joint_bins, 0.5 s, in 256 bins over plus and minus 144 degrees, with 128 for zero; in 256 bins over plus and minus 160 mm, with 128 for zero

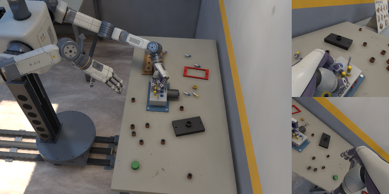R joints -8 122 26 116 102 -61 42, 488 -320 371, 0 0 -100, 100 0 0, 96, tips 15 -12 123, 21 106 124, 4 106 125, -13 107 122, -28 104 102. L joints 61 7 -50 47 88 -55 -1, 684 -60 80, -32 -58 -75, -86 50 -2, 2, tips 17 -35 125, 16 -59 126, 7 -45 63, -10 -43 56, -22 -42 51. Torso joints 720. Base. Camera 704 -996 1144, -5 63 -77, 100 8 0

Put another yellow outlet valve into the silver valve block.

128 128 128 128 128 128 128 255 128 128 128 128 128 128 128 128 128 128 128 128 128 128 128 132 131 125 134 126 125 134 21 127 131 128 127 126 127 127 128 135 128 129 132 128 130 132 128 128 128 128
